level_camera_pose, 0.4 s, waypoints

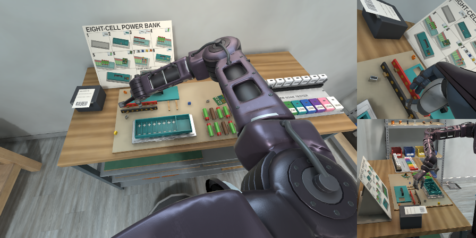R -178 528 429, 0 100 0, -48 0 88, 17, tips 13 24 105, 20 54 105, 5 54 105, -8 34 56, -18 33 50. Base. Camera 611, 0 84 55, 100 0 0
R455632357500600500452500588017t500500500i500500500m500500500r500500500l500500500 B500500500

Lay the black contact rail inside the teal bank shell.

R452638360500600500487500599017r500499500
